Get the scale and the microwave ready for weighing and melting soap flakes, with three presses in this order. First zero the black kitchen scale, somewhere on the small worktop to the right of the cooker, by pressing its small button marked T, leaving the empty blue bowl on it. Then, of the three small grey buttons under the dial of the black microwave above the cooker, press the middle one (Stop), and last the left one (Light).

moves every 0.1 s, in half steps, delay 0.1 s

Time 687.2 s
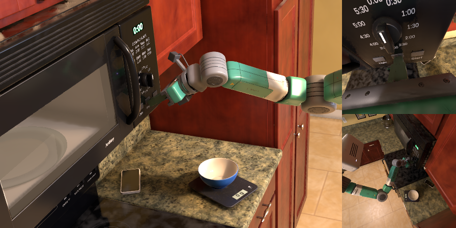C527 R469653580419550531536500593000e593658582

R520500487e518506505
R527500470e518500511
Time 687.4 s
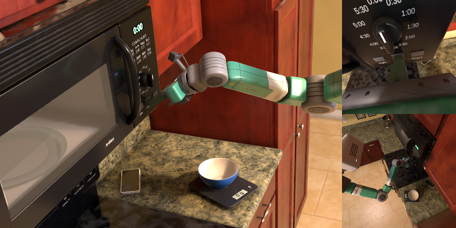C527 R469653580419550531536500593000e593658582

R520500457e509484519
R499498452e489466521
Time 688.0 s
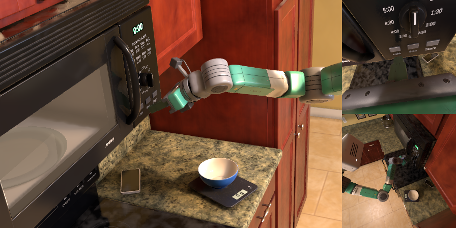C527 R469653568419550531536500593000e591651585

R481500506
R487500506
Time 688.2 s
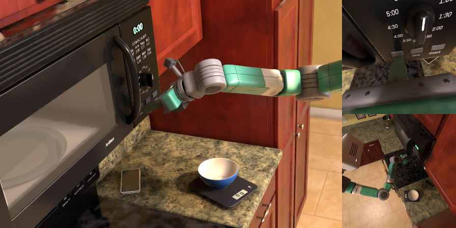C527 R465653569419550531536500593000e588650584

R488498505
hold
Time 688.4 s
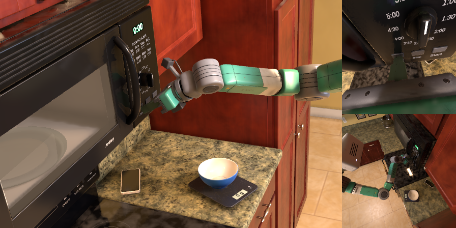C527 R464653569419550531535500594000e587649584

hold
R514498495
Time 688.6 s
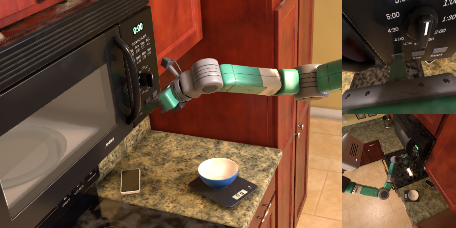C527 R464653569419550531536500593000e587649584

R539498483
R569496469e540508523
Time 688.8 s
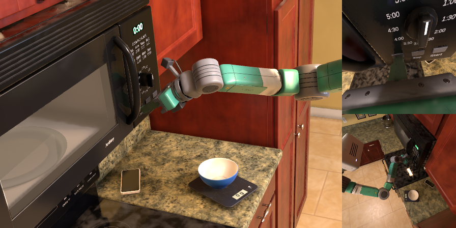C527 R465652569419550531535500593000e588649584

R588490457500498500540e548496535
R600484455500500500540e549490536
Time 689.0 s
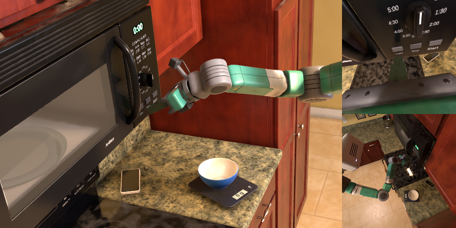C527 R471652566419550531535500594000e592651586

R601482454500500500540e544492527
R582484463500500500540e533492518
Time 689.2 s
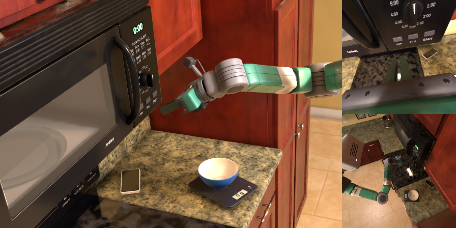C527 R482650561419550530535500594019e597650590

R559488473500500500540e522494512
R530494486499500499540
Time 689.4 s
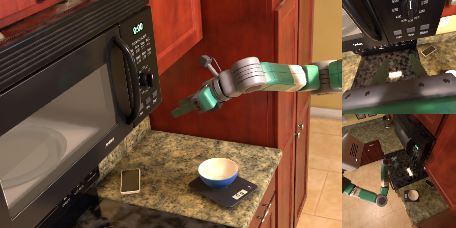C527 R491649557418549530535500594059e601649592

R512498495500500497531
R503498500
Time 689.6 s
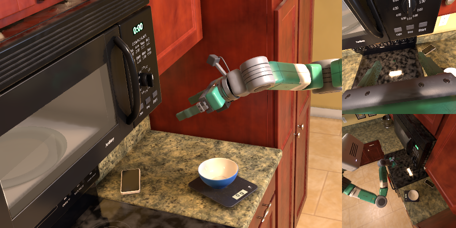C527 R495648555419549530535500594098e602649593

R500498500500500500500
R500500500
